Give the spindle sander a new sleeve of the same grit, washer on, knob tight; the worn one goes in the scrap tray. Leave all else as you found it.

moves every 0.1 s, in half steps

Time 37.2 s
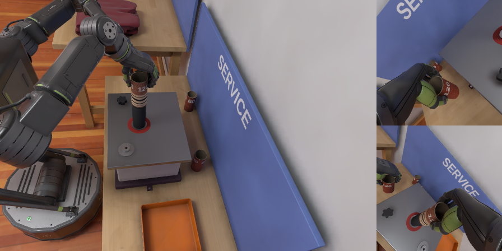C551 R481628393500600500588500547047t515515624i521576626m504577626r488570622l473572609e434602311 L474675452500600500400500502047t515483624i521421625m504421625r487427622l472425609e400629513

R513474460500506500500 L499396463500516500500
R524502432500510500500 L501400458502516501500
R534522412500512500500 L503400449502518501500
R536538407500514500500e486528441 L503404443500518500500e523452464
R533546410501516498500 L502410439500518500500e523450457
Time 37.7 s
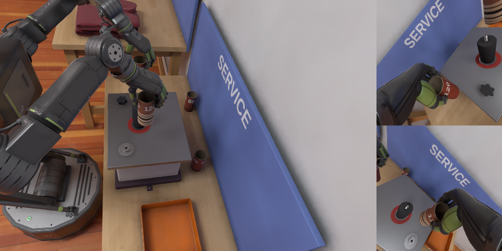C551 R490632373500600500593500537047t515515624i521576626m504577626r488570622l473572609e432606301 L475648439500600501402499519047t515483624i521421625m504421625r487427622l472425609e405617505

R531550415501518498500 L504414435500518500500
R532558418500518500500 L504420429500518500500
R533564421498516499500 L507426421498518499500
R532566422498516499500 L507436415498518499500
R528570427500518500500 L508448409501514498500
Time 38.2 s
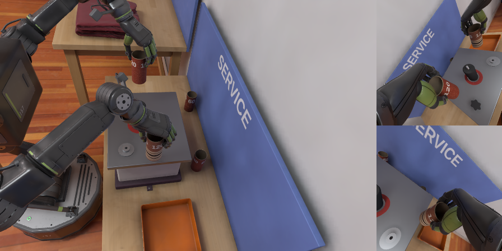C551 R498648353501600500597499523047t515515624i521576626m504577626r488570622l473572609e428617287 L477630420499600500406499534047t515483624i521421625m504421625r487427622l472425609e414606489

R528574429500518500500 L508460402501512498500e532466418
R528576434500518500500 L509478400501510498500e530474417
R527578437500518500500 L509494405e528484423
R527580442498518499500 L508504426498502499500e522492438
R526580444499516497500 L504506450
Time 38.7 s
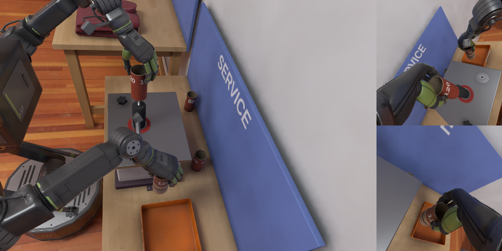C551 R507670334500600500600500506047t515515624i521576626m504577626r488570622l473572609e426627280 L480625394500600501409499541047t515483624i521421625m504421625r487427622l472425609e422600468

R525584447499516497500 L500504478
R525586447500516500500e502528494 Lt500484498m501507499
R523588451500516500500 L497498503
R523588453498516499500
R522590455498514499500
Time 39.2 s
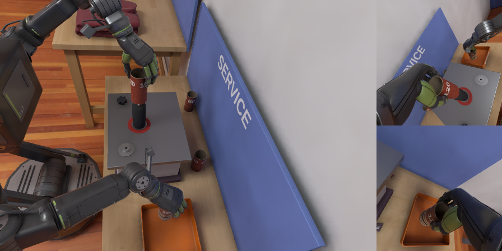C551 R515698318500600500599500489047t515515624i521576626m504577626r488570622l473572609e427636278 L480626391500600501409500541047t514483625i521421625m505420626r487427622l472425609e423600466

R523586457501512498500
R517572468501510498500
R510556480
R504538491498502499500
R499526497
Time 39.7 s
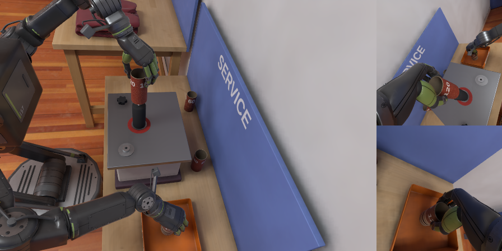C551 R519715311500600500599500483047t515515624i521576626m504577626r488570622l473572609e430644280 L480626390500600501409500541047t514483625i521421625m505420626r487427622l472425609e423600466

R497512501
hold
hold
Lt502484497
hold
hold
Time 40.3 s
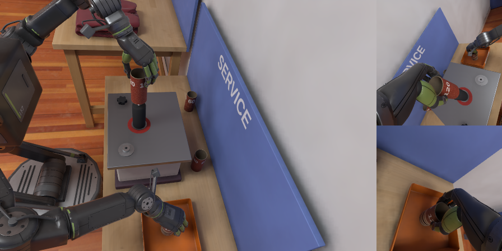C551 R519716311501600500599499483047t515514624i521575626m504577625r488570622l473572609e430645280 L480626391500600501409500541047t514483624i521421625m505420626r487427622l472425609e423600466

L499498504
L498500506
hold
hold
hold
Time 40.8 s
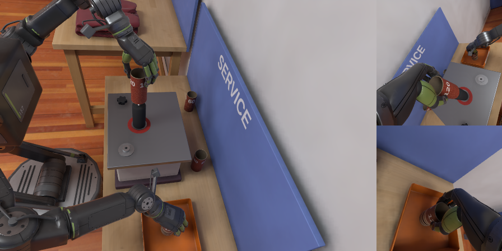C551 R519716311501600500599499483047t515514624i521575625m504577625r488570622l473572609e430645280 L480626391500600501409500541047t515483624i521421625m505420626r487427622l472425609e423600466

L496512500503500499500
L493528502505502498500
L495532502
L497528501
L497526501
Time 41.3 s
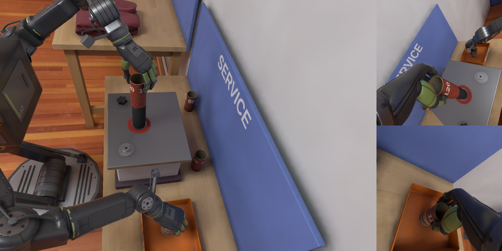C551 R519716311501600500599499483047t515514624i521575625m504577625r488570622l473572609e430645280 L479632391501600503409499542047t515483624i521421625m505420626r487427622l472425609e424602468

L497526501
L499534502
L499544504
L497554503
L497560501
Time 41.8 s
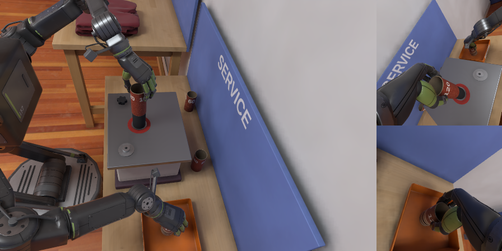C551 R519716311501600500599499483047t515514624i521575625m504577625r488570622l473572609e430645280 L479644391501600503409500542047t515483624i521421625m505420626r487427622l472425609e426607470

L497562501
L497560503
L497550503e507514503
L497538501
L496526500
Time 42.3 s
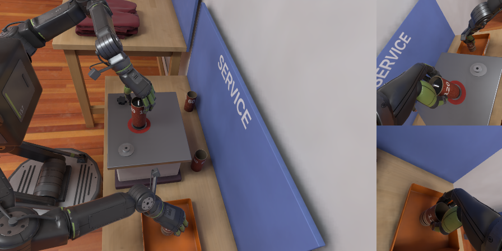C551 R519716311501600500599499483047t515514624i521575625m504577625r488570622l473572609e430645280 L480658391501600503409500542047t515482624i521421625m505420626r487427622l472425609e428612472

L497520501
hold
L497502503
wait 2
Rt501509499i499495499m500497499 L497496501t501492499i499505499m500504499
R497500503t499500500i500499500m500499500 Lt500499500i500501500m500501500
Rt500498500i500502500m500502500r500502500l500502500 Lt500502500i500498500m500498500r500498500l500498500
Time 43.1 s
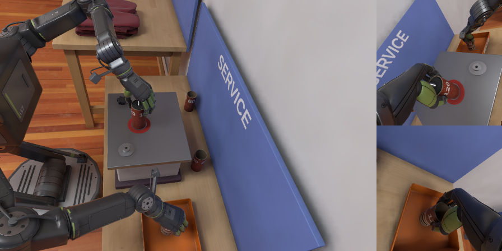C551 R519716311501600500599499483048t515513624i521576625m504577625r488570622l473572609e430645280 L479662391501600503409500542049t514483624i521420625m504419626r487427622l472425609e428613473

R497496503t500496500i500504500m500505500r500505500l500505500 L497492501t500504500i500496500m500496500r500495500l500495500
R497480501t500496500i500505500m500505500r500506500l500506500 L497478501t500512500i500490500m500490500r500486500l500488500
R497462501t500497500r500504500l500504500 L497462501t501516500i500487500m500487500r500485500l500484498
R497452503t501500500i500503500r500508500l500508500 L497456503t501511500i500492500m500493500r500487499
R496452505t500502500r500507500l500507500 L497456507i500498500
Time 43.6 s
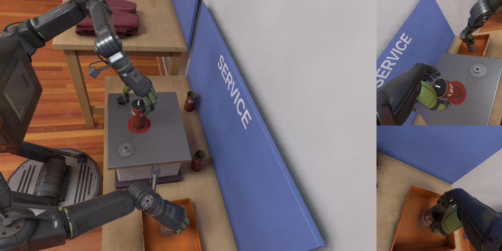C551 R519711311500600500599499483058t515509624i521581625m504582625r487576622l473578609e429643279 L479657391501600503409500542075t515497625i521408626m504407626r487412622l472410609e427610472

R485456518500496500500t500502500 L504464523r500497500l500498499
R470458533500490500500 L509476544
R456452547500484500500t500501500e480476486 L506488562497498501500l500499500
R445444558501480498500 L498500572
R440442560500478500500 L481518566497498501500
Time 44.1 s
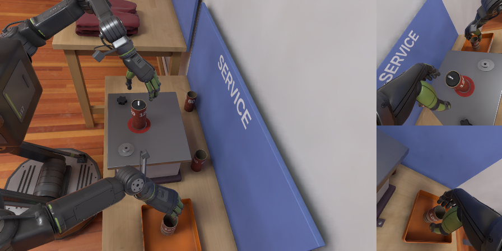C551 R510697321502600500600498494057t515511624i521582625m504582625r487583622l473584609e424637276 L481651403500600502409500541077t515499624i521408626m504407626r487407622l472405607e423611482

R440440560500476500500 L466536553e472514556
R442442561502472501500 L453554544500498500500
R441442563502470501500 L442564538500496500500
R440446565500470500500 L438570532499498502500
R440450565500468500500 L444566528
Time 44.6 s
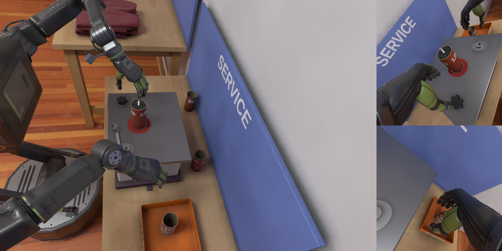C551 R495683336502600500598498518056t515511624i521582625m504582625r487583622l473584609e419633273 L469664414500600501408500539077t515499624i521408626m504407626r487407622l472406607e415617496

R439456569500468500500 L455550521
R439464573502472501500 L469534514
R439476575502478501500e513478516 L483516506
R443486570500484500500e517474522
R457492556
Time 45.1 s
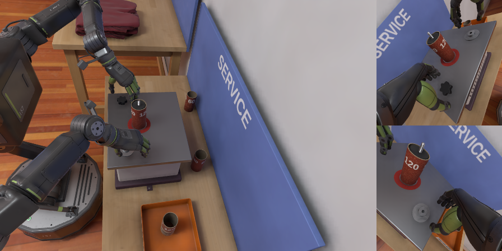C551 R479674355502600501591497542056t515511624i521582625m504582625r487583622l473584609e421627276 L461674418500600501408500540077t515499624i521408626m504407626r487407622l472406607e412621501

R470496540
R483496521
L498498499
R496498499500498500500
R498498499
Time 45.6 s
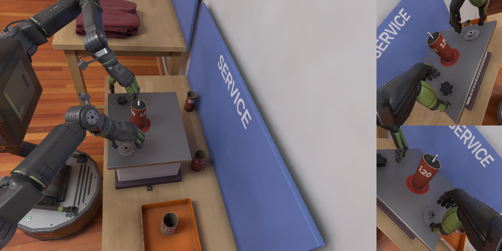C551 R473673362502600501590498544056t515511624i521582625m504582625r487583622l473584609e424626278 L461674418500600501408500540077t515499624i521408626m504407626r487407622l472406607e413621501

hold
L497498501498500499500
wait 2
R497498501
hold
R499498502
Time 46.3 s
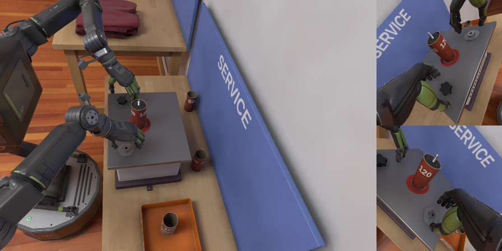C551 R473673362502600501590498544056t515511624i521582625m504582625r487583622l473584609e424626278 L461674418500600500408500540077t515499624i521408626m504407626r487407622l472406607e412622501

hold
R497498501
R497500501t500512500i500488500m500488500r500488500l500488500 L500506500t500489500i500511500m500511500r500511500l500511502
R497502501 L502518501500498500500t500488500
R497504501t500511500i500489500m500489500r500489500l500490500 L499528502t500489500i500510500m500512500r500511500l500513501
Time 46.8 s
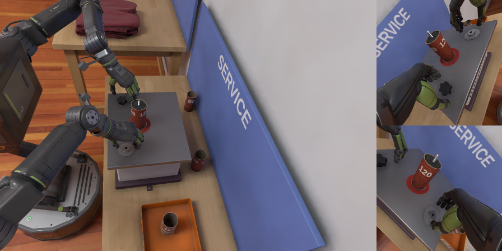C551 R473674362502600501590498544039t515519624i521573626m504573626r487574622l472575609e424626279 L461676418500600500408500539060t515491625i521416626m504416626r487416622l472415609e413623501

R498504499t500503500i500498500m500499500l500496500 L497528501500498500500t500490500i500511500m500513500r500512500l500511500
R498504499t501508498i500496499m500498499 L497520501t500490500i500512500m500513500r500512500l500511500
R497504501t500500499i500498500m500499500 Lt500491500i500513500m500513500r500513500l500511500
R497504501t500505499i500495499m500496499 Lt500490500m500507499r500506500l500505500
R498502499501500503500t500497501i500501500m500501500 Li500504500m500506499r500506500l501506500
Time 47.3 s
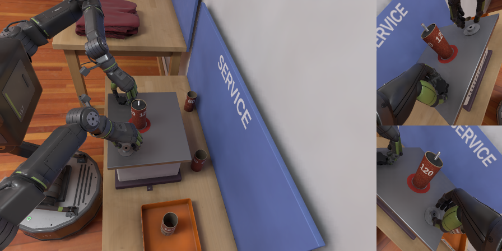C551 R473676363502600501590498544027t515526623i521567625m504569625r487569622l472571609e424627278 L461681418500600500408500538032t515479625i521431626m504434626r487433622l472431610e414625501

R498508499t500505500i500498500m500499500 Lt501495499i500504499m500501499r500505500l501505500
R499516502t500497501i500502501m500501501 Lt501490497i500508498m500502499
R497520501t500504500i500498500m500498500 Lt501487496i500510497m500503498
R497520501t500498500i500502500m500499500 Lt501490498i500508498m500502499
R498514499i500501500 Lt501488497i499511497m500505499r500504500l500503500
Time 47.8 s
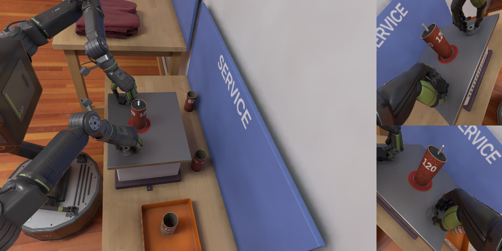C551 R473680363501600501590499544025t515528624i521567625m504568625r487569622l472571609e425629278 L461681418500600500408500538029t515477624i522431626m504435625r487438622l473436610e414625501

Rm500501500
Rt500498501i500501500 Lt502487498m500504500
hold
Rt500497501
hold
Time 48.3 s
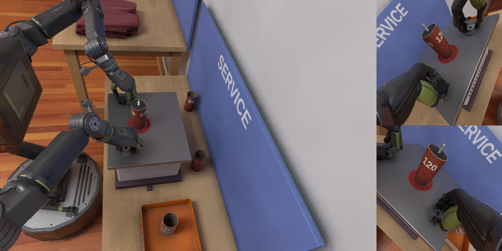C551 R473681363501600502590498544027t515527624i521568625m504569625r487569622l472571609e425629278 L461681418500600500408500538029t515478625i521432626m504436626r487441622l473439610e414625501

L498500499
hold
L498498499
Rt499496501
hold
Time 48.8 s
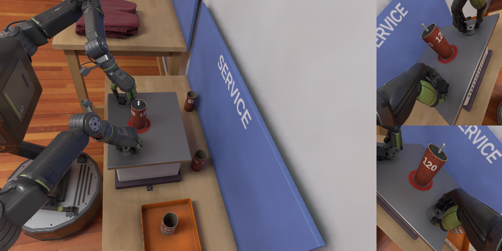C551 R473681363501600501590498544027t515526624i521568625m504569625r487569622l472571609e425629278 L461681418500600500408500538029t515478625i521432626m504436626r487441622l473439610e414625501

hold
Rt500504500i500495500m500495500r500494500l500495500
Rt500505500
R498504499t500505500i500495500m500495500r500494500l500495500
Rt500506500m500495500r500496500l500495500
Rt500504499m500499500r500496500l500495500
